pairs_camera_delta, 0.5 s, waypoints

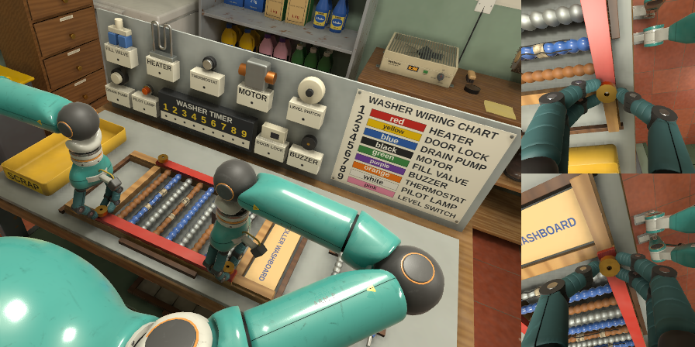R -67 190 769, -10 76 64, -63 44 -63, 18, tips 0 -18 145, 12 18 147, -12 16 146. L -365 81 847, -10 76 64, -57 48 -67, 18, tips 0 18 145, 12 -17 146, -12 -17 146. Base. Camera 710, 11 -76 -64

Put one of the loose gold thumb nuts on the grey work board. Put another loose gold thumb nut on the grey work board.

R: position x=-1 y=+0 z=-1 rotation rx=+7.1 ry=-52.4 rz=-44.3 grip=-15 thumb thumb_x=+0 thumb_y=+10 thumb_z=-3 index index_x=+0 index_y=-9 index_z=-3 middle middle_x=+0 middle_y=-6 middle_z=-2 | L: position x=+2 y=+0 z=+0 rotation rx=+7.4 ry=-52.7 rz=-43.8 grip=-15 thumb thumb_x=+0 thumb_y=-13 thumb_z=-5 index index_x=+0 index_y=+8 index_z=-3 middle middle_x=+0 middle_y=+8 middle_z=-3 | base forward=+0 left=+0 turn_left=+0.0
